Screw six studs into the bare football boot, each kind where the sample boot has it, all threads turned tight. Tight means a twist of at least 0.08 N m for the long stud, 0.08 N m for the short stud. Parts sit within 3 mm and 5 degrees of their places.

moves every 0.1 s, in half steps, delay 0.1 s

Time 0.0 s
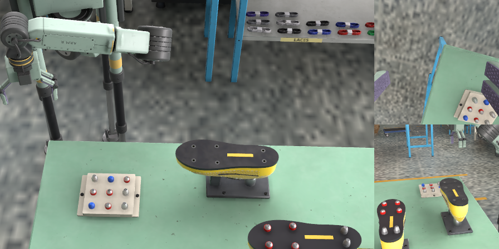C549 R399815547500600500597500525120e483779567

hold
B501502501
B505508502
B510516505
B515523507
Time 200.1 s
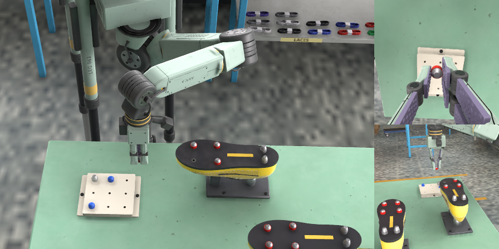C549 R481818504499600500513500401015e542778568

R595468511502462499500
R598474509501460497500
R597482510499460498500
R585494509499460498500e517502547
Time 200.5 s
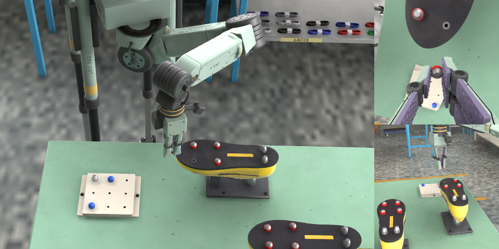C549 R501812506500600500541500409015e546776580

R571506507500462500500
R545518505502470499500
R521522503502478499500
R507514501499488498500
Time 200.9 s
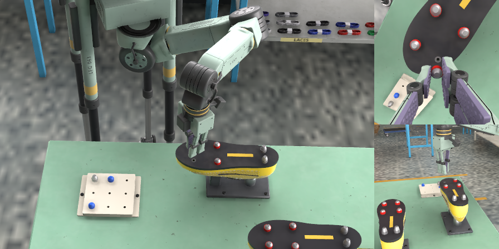C549 R512815507500600500560501420015e549777586

hold
R500500500
hold
R500502500
R500512500500496500500
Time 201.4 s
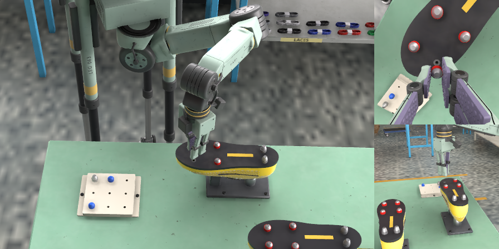C549 R512815507500600500562500421015e549777587

R500522500500492500500
R499528498500490500500
R500526500500492500500
R500520500
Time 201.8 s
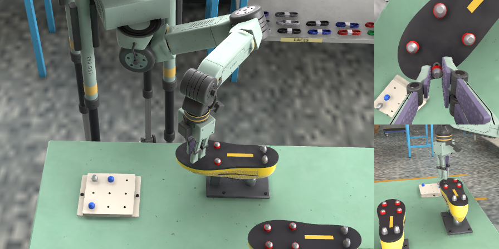C549 R512821507500600500567500425015e549778587

R500514500
R500510500
R500508500500502500500
R500504500500520500500
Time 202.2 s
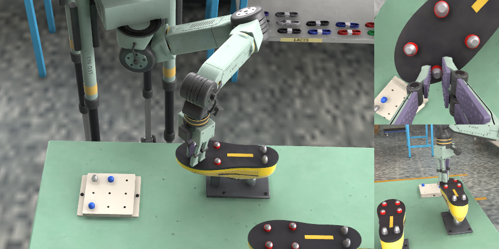C549 R512823507500600500567500425015e550779587

R500502500500546500500
R500502500500574500500
R500502500500596500500e516546479
R500502500500606500500
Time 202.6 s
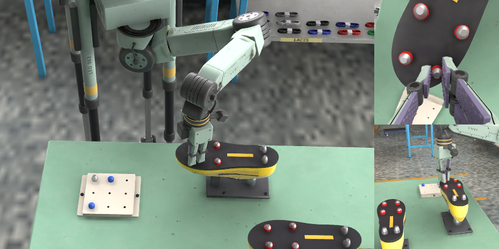C549 R512823507500600500524500403015e552785585

R500502500500610500500e506522490
R500502500500610500500e502510495
R500502500500608500500e498498501
R500502500500606500500e501504497
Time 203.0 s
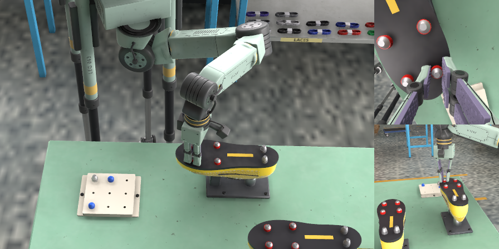C549 R512823507500600500456500410015e553789583

R500502500500606500500e498496501
R500502500500608500500e501504497
R500502500500608500500e498496501
R500502500500608500500
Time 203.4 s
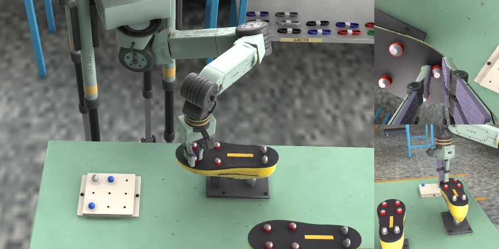C549 R512823507500600500406500467015e553789583

R500502500500608500500e498496501
R500502500500610500500e500500500
R500502500500608500500e499494503
R500502500500608500500e501504497
